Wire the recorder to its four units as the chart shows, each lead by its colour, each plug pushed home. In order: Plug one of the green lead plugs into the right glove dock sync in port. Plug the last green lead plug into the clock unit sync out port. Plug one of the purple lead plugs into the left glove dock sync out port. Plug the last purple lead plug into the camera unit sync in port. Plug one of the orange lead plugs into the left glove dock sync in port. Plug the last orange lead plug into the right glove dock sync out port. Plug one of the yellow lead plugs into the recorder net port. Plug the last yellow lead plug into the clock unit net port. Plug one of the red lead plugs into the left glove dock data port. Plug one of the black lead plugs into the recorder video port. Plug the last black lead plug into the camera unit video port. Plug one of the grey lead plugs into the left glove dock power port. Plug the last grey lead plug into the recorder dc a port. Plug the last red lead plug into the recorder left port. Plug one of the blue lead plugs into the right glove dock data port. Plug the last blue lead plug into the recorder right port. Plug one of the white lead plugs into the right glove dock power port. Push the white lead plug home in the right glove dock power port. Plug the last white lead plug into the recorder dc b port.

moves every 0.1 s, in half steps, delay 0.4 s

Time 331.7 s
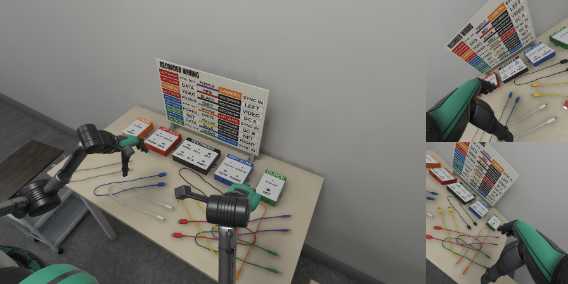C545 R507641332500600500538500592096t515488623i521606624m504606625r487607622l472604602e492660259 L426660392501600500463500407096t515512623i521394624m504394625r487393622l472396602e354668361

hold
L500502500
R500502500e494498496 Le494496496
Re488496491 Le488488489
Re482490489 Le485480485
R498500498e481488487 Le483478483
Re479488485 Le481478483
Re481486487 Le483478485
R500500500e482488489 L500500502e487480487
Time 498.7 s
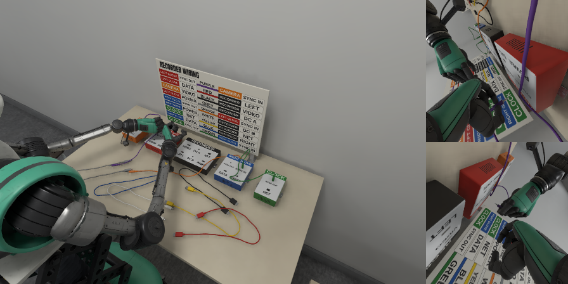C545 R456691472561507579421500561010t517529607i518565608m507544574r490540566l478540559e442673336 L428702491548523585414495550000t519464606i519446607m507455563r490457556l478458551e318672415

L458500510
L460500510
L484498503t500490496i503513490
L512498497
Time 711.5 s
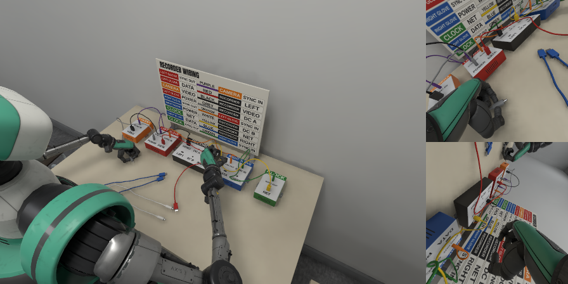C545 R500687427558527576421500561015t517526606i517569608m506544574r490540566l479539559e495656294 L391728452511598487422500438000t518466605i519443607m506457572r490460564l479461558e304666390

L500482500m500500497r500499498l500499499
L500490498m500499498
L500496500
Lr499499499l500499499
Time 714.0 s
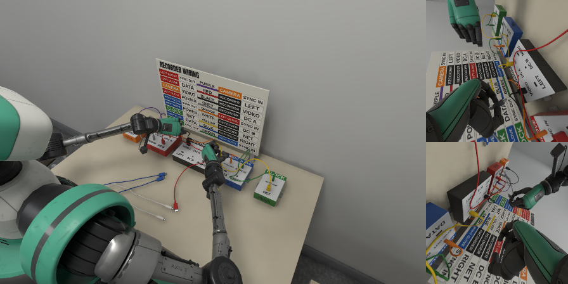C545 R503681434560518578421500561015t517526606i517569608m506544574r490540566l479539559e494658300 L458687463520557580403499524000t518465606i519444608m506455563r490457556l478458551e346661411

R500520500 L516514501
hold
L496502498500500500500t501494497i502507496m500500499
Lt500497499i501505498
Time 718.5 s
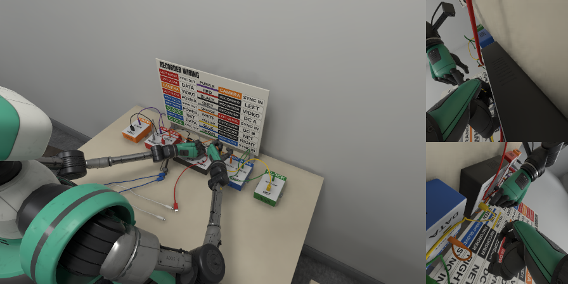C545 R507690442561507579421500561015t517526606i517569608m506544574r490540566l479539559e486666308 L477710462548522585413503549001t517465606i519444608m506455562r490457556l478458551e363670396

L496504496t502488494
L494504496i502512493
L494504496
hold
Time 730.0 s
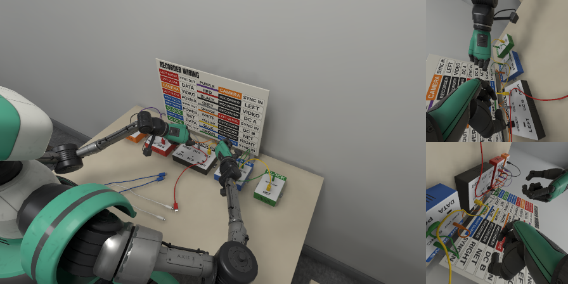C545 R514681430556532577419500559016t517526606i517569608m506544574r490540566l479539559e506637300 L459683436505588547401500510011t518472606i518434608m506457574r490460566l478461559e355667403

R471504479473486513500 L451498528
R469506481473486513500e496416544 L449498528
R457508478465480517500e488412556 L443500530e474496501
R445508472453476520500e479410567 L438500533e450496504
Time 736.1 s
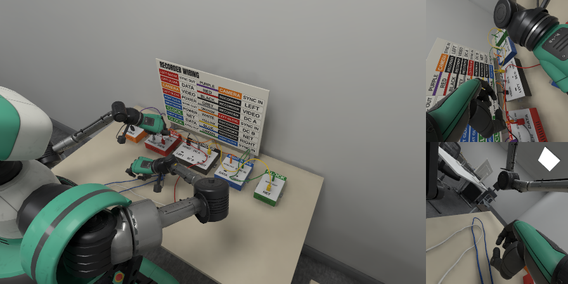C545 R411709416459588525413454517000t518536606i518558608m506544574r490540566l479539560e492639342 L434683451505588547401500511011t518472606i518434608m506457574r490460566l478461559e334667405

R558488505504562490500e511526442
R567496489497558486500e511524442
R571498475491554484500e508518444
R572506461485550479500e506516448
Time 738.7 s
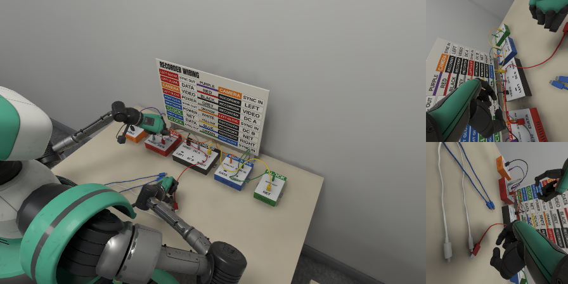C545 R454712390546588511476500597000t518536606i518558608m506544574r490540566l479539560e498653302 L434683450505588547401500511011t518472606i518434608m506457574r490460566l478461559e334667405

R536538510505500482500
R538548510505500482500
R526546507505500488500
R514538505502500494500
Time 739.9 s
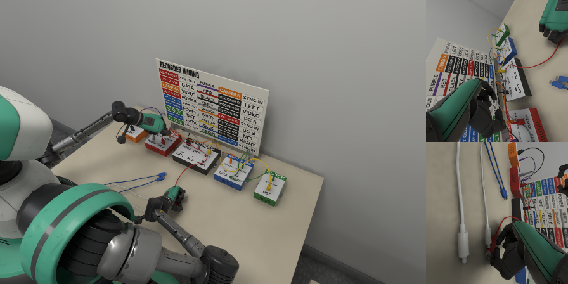C545 R460727392556582514476500597000t518536606i518558607m506544574r490540566l479539560e494658303 L434683450505588547401500511011t518472606i518434608m506457574r490460566l478461559e334667405

R462498490
R480490495
R498478500
R506456502498500508500
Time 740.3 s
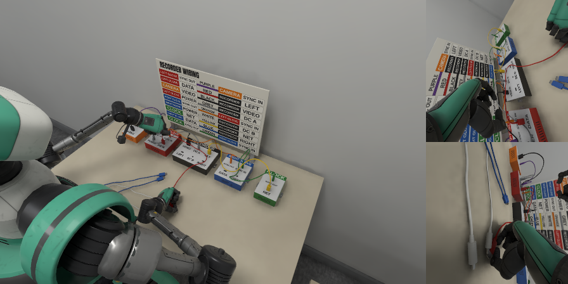C545 R455727390556582514476500597000t517536606i518558607m506544574r490540566l479539560e492660304 L434683450505588547401500511011t518472606i518434608m506457574r490460566l478461559e334667405

R500438500495500518500
R490426498493500524500i500500499
R482428495493500526500e524468499
R480436495493500524500e522470503
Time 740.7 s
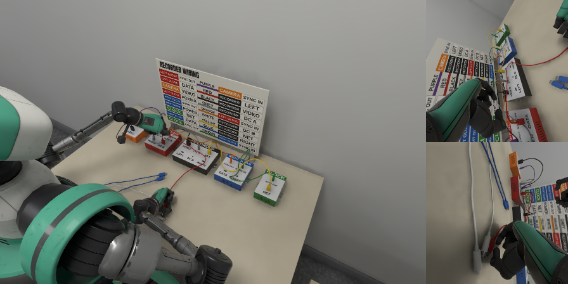C545 R450725389556582514476500597000t517536606i518558608m506544574r490540566l479539560e491662305 L434683450505588547401500511011t518472606i518434608m506457574r490460566l478461559e334667405

R482448495493500522500
R490470498
R498488500
hold
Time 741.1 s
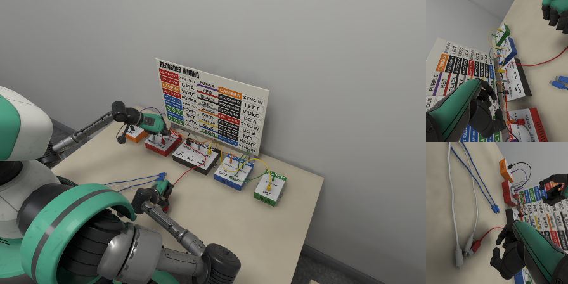C545 R448712389543590511476500597000t518536606i519558608m506544574r490540566l479539560e496656303 L434683450505588547401500511011t518472606i518434608m506457574r490460566l478461559e334667405

hold
hold
hold
hold
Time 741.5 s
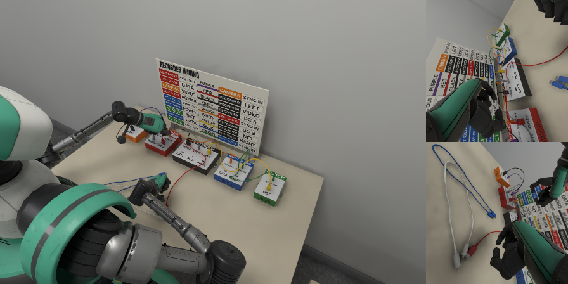C545 R445705388534594508476500597000t518536606i519558607m506544574r490540566l479539560e498653304 L434683450505588547401500511011t518472606i518434608m506457574r490460566l478461559e334667405

R500502500
R500502500500500502500
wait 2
B500499500
B500492500
B499480500
B499467499
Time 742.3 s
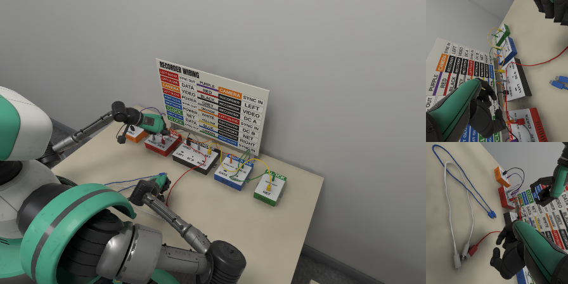C545 R445705388533594508476500597000t518536606i519558607m506544574r490540566l479539560e498653303 L434683451505588547401500511011t518472606i518434608m506457574r490460566l478461559e334667405

R508500494 L510498492500500502500 B499458499
B499455499
B499459499
B499469499
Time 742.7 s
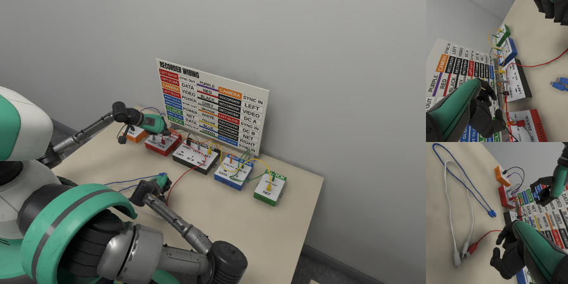C545 R447705387534594508476501597000t518536606i519558607m506544574r490540566l479539560e501653301 L436683449506588547401501511011t518472606i518434608m506457574r490460566l478461559e337667403

B500483500
hold
hold
hold
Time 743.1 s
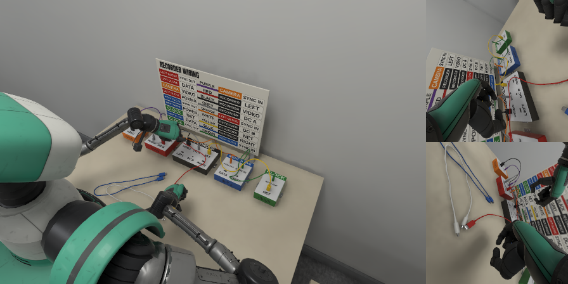C545 R464705377533594508476500597000t518536606i519558607m506544574r490540566l479539560e516653292 L453683439505588547401499511011t518472606i518434608m506457574r490460566l478461559e352667395

hold
hold
hold
hold
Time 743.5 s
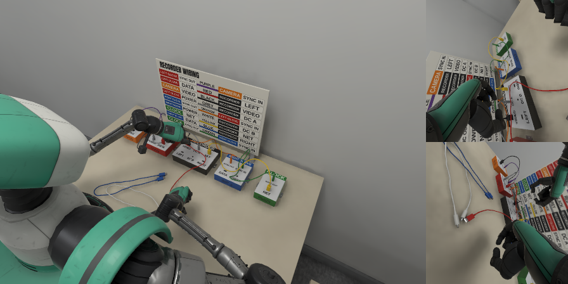C545 R466705375534594508476500597000t518536606i519558607m506544574r490540566l479539560e519653290 L455683438505588547401500511011t518472606i518434608m506457574r490460566l478461559e356667393

hold
hold
hold
R523500487 L490518462474496503500t499503500i499497500
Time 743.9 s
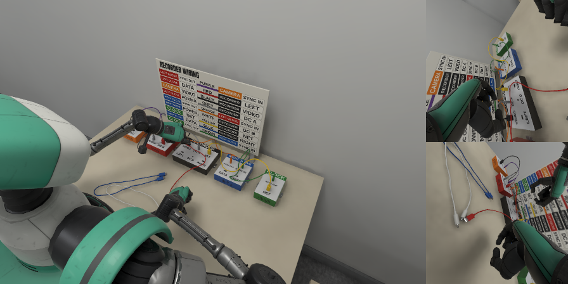C545 R467705375533594508476500597000t518536606i519558607m506544574r490540566l479539560e519653290 L456683437505588547401500511011t518472606i518434608m506457574r490460566l478461559e356667393

R539500478 L479538423448492504500
R531498481 L472548403434488503500
R512498493 L472550401432488503500i500499500
L470556403432490501500
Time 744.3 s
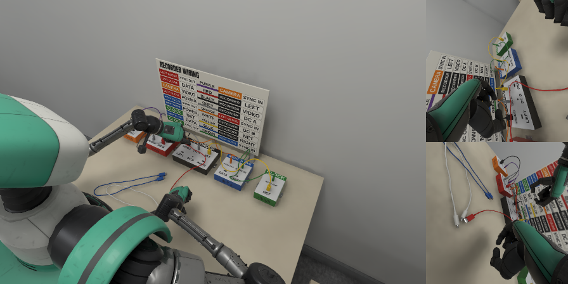C545 R467705375533594508476500597000t518536606i519558607m506544574r490540566l479539560e520652289 L455683437505589546401500511011t518472606i518434608m506457574r490460566l478461559e356667392

L472562405432490501500
L474576409436490499500
L478588417442490499500
L481596435454492498500
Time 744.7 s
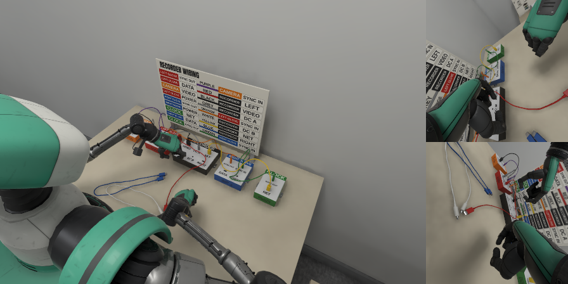C545 R472705372533594508476500597000t518536606i519558607m506544574r490540566l479539560e522648285 L450692419501600508400500504016t517475606i517431608m506457574r490460566l478461559e354671387

L488590457470496499500
L493560480484498499500
L498524492
hold
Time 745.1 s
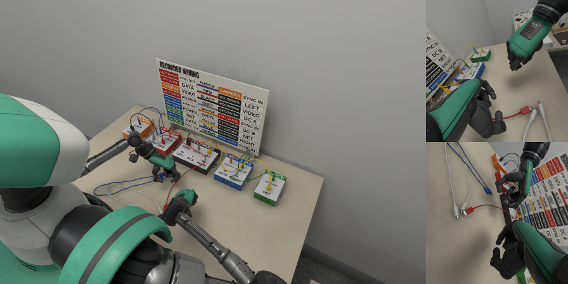C545 R472705372533594508476500597000t518536606i519558607m506544574r490540566l479539560e522648285 L445707399501593464400500497016t517475606i517431608m506457574r490460566l478461559e349677376

hold
L501518480502502500500
L502538462502504500500
L502544460500506500500
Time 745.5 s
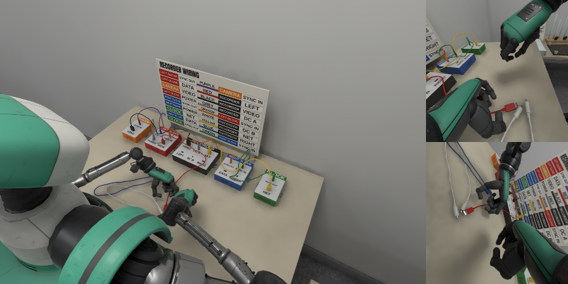C545 R472705372533594508476500597000t518536606i519558607m506544574r490540566l479539560e522648285 L443719392503587451400500494016t517475606i517431608m506457574r490460566l478461559e348679371

L501534474
L501526488500502500500
L500520496
hold
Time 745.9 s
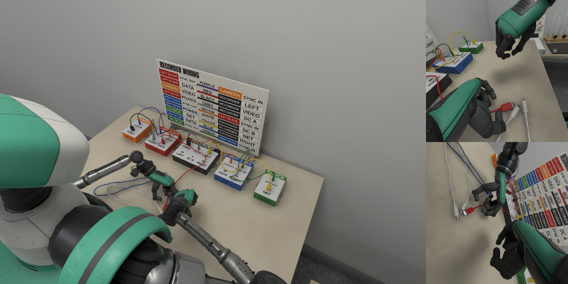C545 R472705372533594508476500597000t518536606i519558607m506544574r490540566l479539560e522648285 L443724387502588452400500496016t517475606i517431608m506457574r490460566l478461559e348680368

L498504498
L498504498t500501500
hold
Lt500498501i500503500
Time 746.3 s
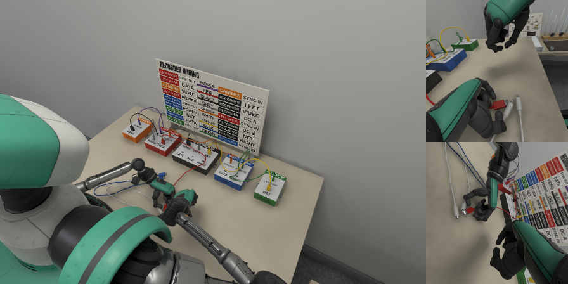C545 R472705372533594508476500597000t518536606i519558607m506544574r490540566l479539560e522648285 L443729385501587452400500498016t517475606i517431608m506457574r490460566l478461559e348680367

Lt500496501i500505500
hold
Lt500496500i501505500
L500502498i501505500
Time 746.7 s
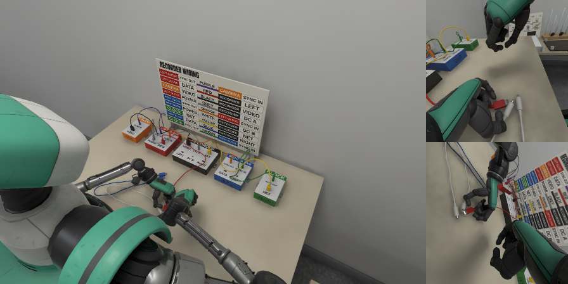C545 R472705372533594508476500597000t518536606i519558607m506544574r490540566l479539560e522648285 L443729385501588452400500498016t517475606i517431608m506457574r490460566l478461559e348680367

Li501505500
Lt499497500i500505500
Lt499496500i500505500
Lt499499500i500501500
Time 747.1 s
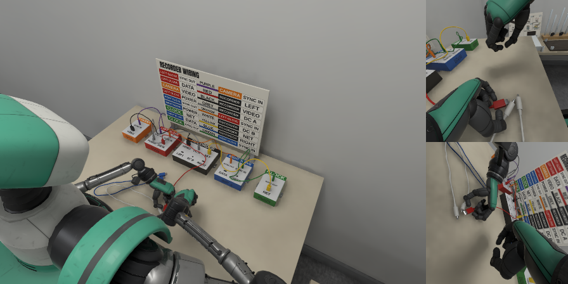C545 R472705372534594508476500597000t518536606i519558607m506544574r490540566l479539560e522648285 L443729385501588452400500498011t518473606i518436608m506457574r490460566l478461559e348680367

L500496498t500497499i501503499m500500499r500500499
L500490498t500493497i501506497m500500497r500500497l501500497
L500480500
L500474500t500496498i501505497m500500497r500500497e500500498
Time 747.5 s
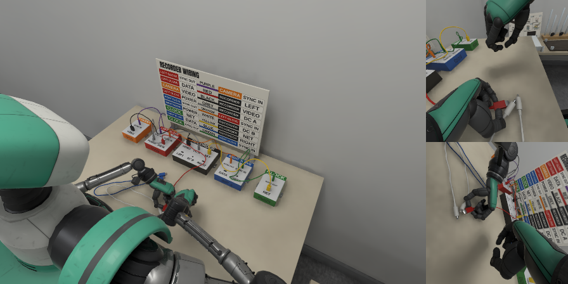C545 R472705372533594508476500597000t518536606i519558607m506544574r490540566l479539560e522648285 L443729385501588452400500498006t518470607i518441608m506457574r490460566l478461559e348680367

L500468500i501505498m500500497r500500497l500500498
L500468500m500500497l500500498
L500478502m500500497r500500497l500500498
Lt500497498m500500497r500499498l500499498
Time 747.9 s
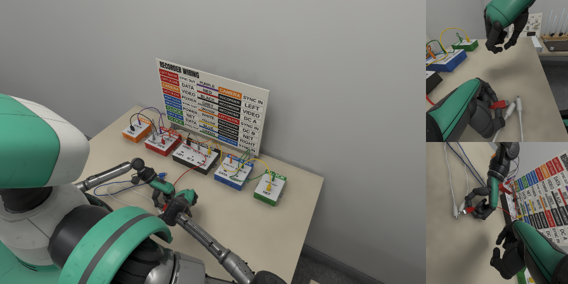C545 R472705372533594508476500597000t518536606i519558607m506544574r490540566l479539560e522648285 L443727385501588452400500498005t518469607i518441609m506457572r490460564l479461557e348680367

hold
hold
L501448512510504500500t500496498i501507497m500499499r499499499l500499499
L505400530520506501500m500499498r500499498
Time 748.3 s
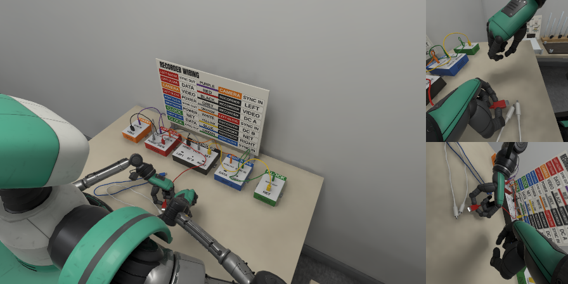C545 R472705372533594508476500597000t518536606i519558607m506544574r490540566l479539560e522648285 L443721385501588452400500498005t518468607i518440609m506457568r490460560l479461555e347680367

L508386556538512500500t500495497i501508496l500499498
L511410575550516498500t500494497m500499498r500499498
L514436587558520497500t500493496i502510495
R502494506502498498500 L514458591562520495500t500496497i502507496m500499498r499499498
